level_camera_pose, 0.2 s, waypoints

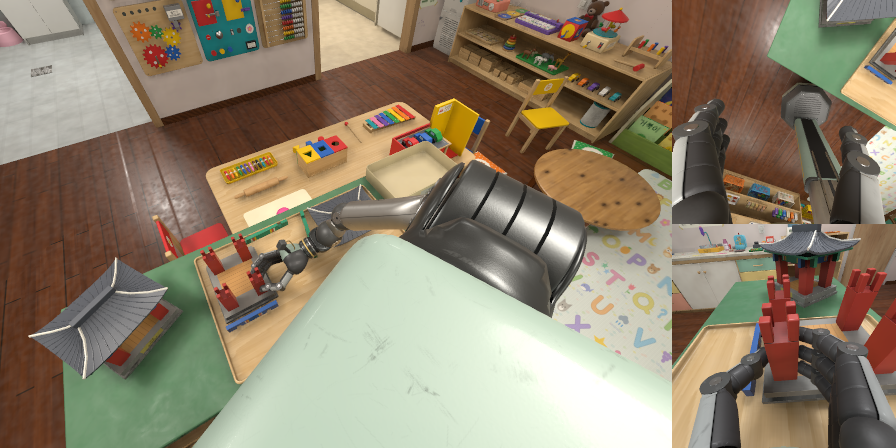R -209 754 360, -82 33 -46, -49 -2 87, 26, tips 0 -23 144, 23 21 146, 0 21 146, -23 21 146. L -442 391 -93, 0 100 0, 57 0 82, 126, tips 0 76 145, 23 -74 147, 0 -74 147, -23 -74 147. Base. Head -55 53. Camera 834, 0 80 60, 100 0 0
R448688340418533454451498587026t500500500i500500500m500500500r500500500 L390598227500600500557500582126t500500500i500500500m500500500r500500500 B500500500 E500500

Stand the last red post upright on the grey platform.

R448690340418533454451498587011t500522491i500488496m500489496r500488496
